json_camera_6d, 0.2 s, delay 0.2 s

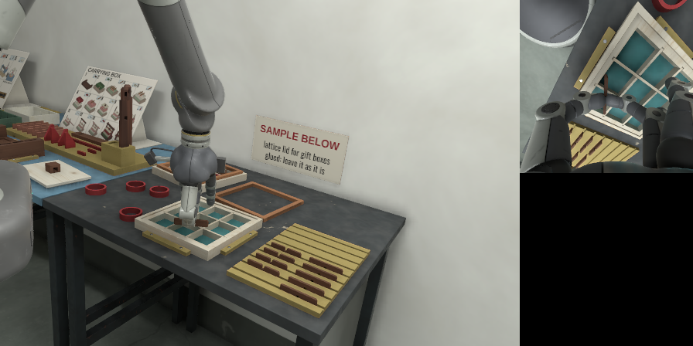R -152 103 888, -11 93 36, 1 -36 93, 0, tips 0 -13 158, 30 105 171, 0 8 160, -30 106 171. Camera 447, 11 -94 -31
{"arm": {"position": [-0.152, 0.103, 0.888], "rotation": [-0.994, -0.104, -0.032, 0.008, -0.365, 0.931], "gripper": 0.000, "thumb": [0.000, -0.013, 0.158], "index": [0.030, 0.105, 0.171], "middle": [0.000, 0.008, 0.160], "ring": [-0.030, 0.106, 0.171]}}

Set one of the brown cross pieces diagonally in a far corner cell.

{"arm": {"position": [-0.206, 0.086, 0.934], "rotation": [-0.973, -0.042, -0.227, -0.196, -0.366, 0.910], "gripper": 0.000, "thumb": [0.000, -0.010, 0.156], "index": [0.030, 0.105, 0.171], "middle": [0.000, 0.005, 0.158], "ring": [-0.030, 0.105, 0.171]}}
